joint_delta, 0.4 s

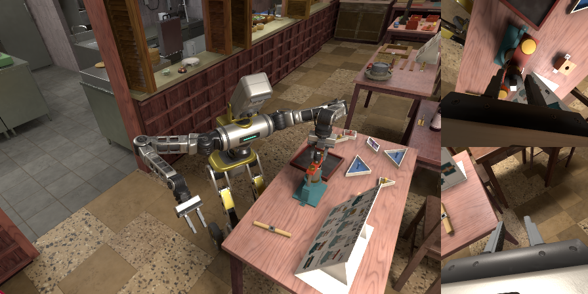R joints 71 113 -77 131 -101 33 17, 393 -402 114, 76 13 -64, 17 -99 0, 38. L joints 117 50 -86 107 -65 108 -166, 377 207 238, 1 1 -100, 74 67 1, 41. Torso joints 299. Base. Camera 1043 -550 1009, -74 31 -60, 42 90 -6

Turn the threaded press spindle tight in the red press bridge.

L507500492501502496600500 B500500500
